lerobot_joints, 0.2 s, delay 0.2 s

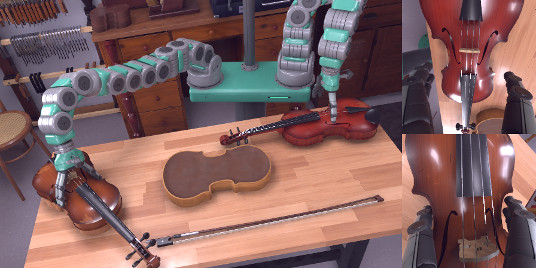R joints 26 27 1 -4 19 34 12, 851 -511 71, 36 17 -92, 79 -57 21, 126, tips 0 -76 145, 12 73 148, -12 73 147. L joints -13 -2 29 26 -59 29 -140, 455 292 116, 0 0 -100, 96 28 0, 126, tips 0 75 145, 12 -74 147, -12 -74 147. Camera 1527 83 969, -72 -17 -67, -14 98 -11
{"right_j1.pos": 26.5, "right_j2.pos": 26.8, "right_j3.pos": 1.1, "right_j4.pos": -4.4, "right_j5.pos": 19.2, "right_j6.pos": 34.1, "right_j7.pos": 11.7, "right_grip.pos": 100, "right_thumb_x.pos": 0.0, "right_thumb_y.pos": -76.5, "right_thumb_z.pos": 145.5, "right_index_x.pos": 11.5, "right_index_y.pos": 72.9, "right_index_z.pos": 147.5, "right_middle_x.pos": -11.5, "right_middle_y.pos": 72.8, "right_middle_z.pos": 147.4, "left_j1.pos": -12.9, "left_j2.pos": -1.5, "left_j3.pos": 29.4, "left_j4.pos": 25.8, "left_j5.pos": -58.5, "left_j6.pos": 29.3, "left_j7.pos": -139.7, "left_grip.pos": 100, "left_thumb_x.pos": 0.0, "left_thumb_y.pos": 75.1, "left_thumb_z.pos": 145.4, "left_index_x.pos": 11.5, "left_index_y.pos": -74.1, "left_index_z.pos": 146.5, "left_middle_x.pos": -11.5, "left_middle_y.pos": -74.1, "left_middle_z.pos": 146.5}

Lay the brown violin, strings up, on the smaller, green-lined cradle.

{"right_j1.pos": 26.7, "right_j2.pos": 24.4, "right_j3.pos": 0.8, "right_j4.pos": -1.4, "right_j5.pos": 18.9, "right_j6.pos": 32.1, "right_j7.pos": 9.9, "right_grip.pos": 100, "right_thumb_x.pos": 0.0, "right_thumb_y.pos": -75.0, "right_thumb_z.pos": 146.4, "right_index_x.pos": 11.5, "right_index_y.pos": 72.5, "right_index_z.pos": 147.7, "right_middle_x.pos": -11.5, "right_middle_y.pos": 72.3, "right_middle_z.pos": 147.8, "left_j1.pos": -9.4, "left_j2.pos": -0.8, "left_j3.pos": 29.7, "left_j4.pos": 27.1, "left_j5.pos": -59.9, "left_j6.pos": 27.8, "left_j7.pos": -138.6, "left_grip.pos": 100, "left_thumb_x.pos": 0.0, "left_thumb_y.pos": 75.2, "left_thumb_z.pos": 145.4, "left_index_x.pos": 11.5, "left_index_y.pos": -74.1, "left_index_z.pos": 146.5, "left_middle_x.pos": -11.5, "left_middle_y.pos": -74.1, "left_middle_z.pos": 146.5}
